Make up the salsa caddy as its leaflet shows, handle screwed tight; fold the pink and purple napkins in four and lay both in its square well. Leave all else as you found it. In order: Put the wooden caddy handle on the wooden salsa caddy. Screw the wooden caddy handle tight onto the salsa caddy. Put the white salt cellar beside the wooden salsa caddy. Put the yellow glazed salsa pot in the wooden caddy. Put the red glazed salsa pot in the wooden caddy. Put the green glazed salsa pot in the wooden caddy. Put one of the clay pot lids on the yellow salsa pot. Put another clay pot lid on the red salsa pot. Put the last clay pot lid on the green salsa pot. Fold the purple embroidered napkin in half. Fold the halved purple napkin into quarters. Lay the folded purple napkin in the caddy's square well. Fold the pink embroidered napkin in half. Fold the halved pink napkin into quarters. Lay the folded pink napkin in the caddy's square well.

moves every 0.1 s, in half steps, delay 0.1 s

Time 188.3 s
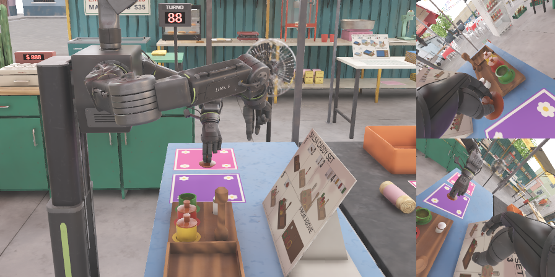C518 R528589532500600500531500595044t513511604i520567605m505568605r492534556l483533550e462552468 L498631595500600500498500600009t512471605i520449605m506448605r492465548l482466544e482589692

L452488405499548498500
L452488405498548501500
L452490410498548501500
L454502415498544501500
L460518424499540498500
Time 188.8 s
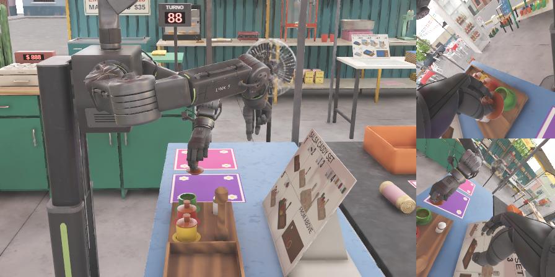C518 R528589532500600500531500595044t513511604i520567605m505568605r492534556l483533550e462552468 L488629575500600500532500595009t513471605i520449605m506448605r492465548l482466544e494592672

L469540444499530498500
L478556464500520500500e500522454
L488558483498510501500
L493552494
L496534500
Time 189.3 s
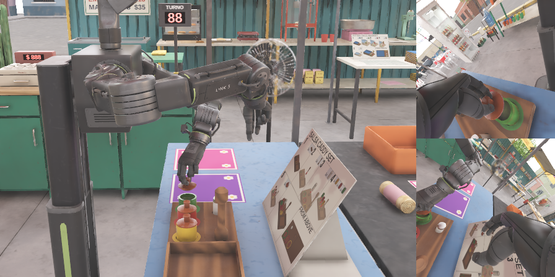C518 R528589532500600500531500595044t513511604i520567605m505568605r492534556l483533550e462552468 L484638565500600500548500588009t513471605i520449605m506448605r492465548l482466544e496595658

hold
hold
Lt500495498i499502499m499503499
Lr500500501
L499498503l501500501
